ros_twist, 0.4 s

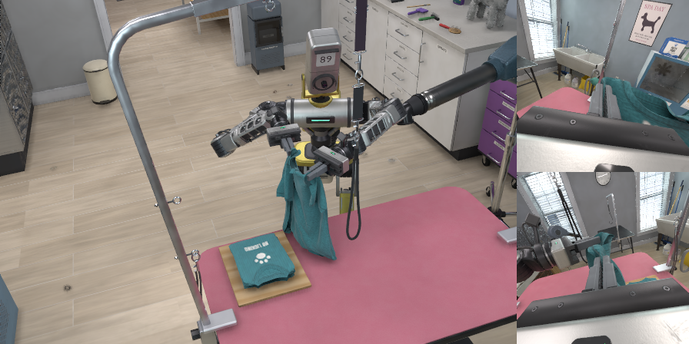R 577 -91 1272, 95 30 -9, 30 -95 -1, 4. L 707 -27 1267, 71 -70 -8, -70 -72 0, 4. Base. Camera 2002 31 2189, -81 -13 -57, -11 99 -8

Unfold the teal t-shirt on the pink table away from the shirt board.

right_twist: {linear: {x: -0.093, y: 0.050, z: -0.017}, angular: {x: -0.01, y: -0.01, z: 0.04}}
right_gripper: {position: 0.000}
left_twist: {linear: {x: -0.093, y: 0.051, z: -0.016}, angular: {x: 0.00, y: 0.00, z: -0.19}}
left_gripper: {position: 0.005}
cmd_vel: {linear: {x: 0.000, y: 0.000}, angular: {z: 0.000}}
